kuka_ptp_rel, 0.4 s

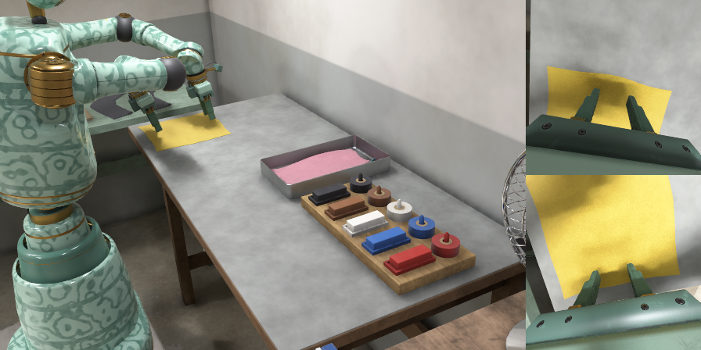R joints 91 -12 -100 94 100 -107 143, 379 132 41, 26 -1 -97, -1 -100 0, 48. L joints 99 29 -104 92 -125 83 -138, 564 130 40, 18 -1 -98, -1 -100 1, 49. Torso joints 256. Base. Camera 47 -1575 689, 34 83 -45, 91 -41 -8

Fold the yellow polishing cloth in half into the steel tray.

R: PTP_REL {A1 -2.41, A2 0.09, A3 -1.58, A4 -0.95, A5 -3.21, A6 1.75, A7 -1.45}
L: PTP_REL {A1 -2.15, A2 -0.63, A3 -0.77, A4 -1.47, A5 -1.02, A6 -2.02, A7 0.50}
